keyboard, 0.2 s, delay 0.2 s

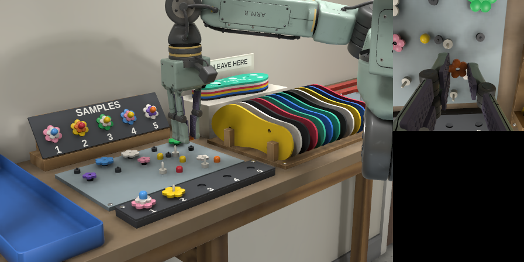R -26 301 988, 0 100 1, 81 0 59, 22. Base. Camera 357, -1 29 96, 100 3 0

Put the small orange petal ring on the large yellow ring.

> a5 r2 s41 e3 x6
